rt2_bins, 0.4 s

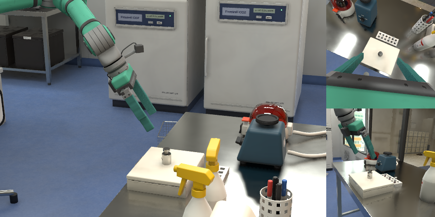R 237 -621 197, 14 -49 -86, -96 -28 0, 128. Camera -1191 -1125 763, 90 29 -33, 31 -95 -1

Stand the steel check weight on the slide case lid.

1 128 128 128 128 128 128 1
